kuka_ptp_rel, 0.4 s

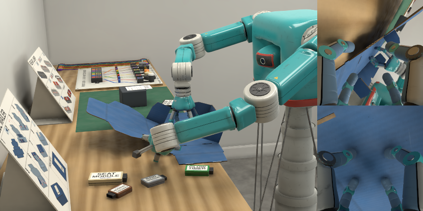R joints 78 18 -78 81 -102 82 145, 439 -2 815, -1 0 -100, -39 92 1, 60, tips 0 -37 123, 37 0 123, 0 37 123, -37 0 123. L joints 54 41 -46 39 -46 85 -34, 555 252 852, -5 -91 -40, 92 -19 33, 66, tips 0 39 123, 40 0 123, 0 -40 123, -40 0 123. Torso joints 417. Base. Camera 713 1724 1372, -10 -96 -26, -99 12 -4

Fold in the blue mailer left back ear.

R: GRIP(60.3)
R: SET_middle({middle_x 0.0, middle_y 1.1, middle_z -0.2})
L: PTP_REL {A1 -1.41, A2 0.45, A3 -0.10, A4 7.36, A5 -0.36, A6 -4.91, A7 3.84}
L: GRIP(65.4)
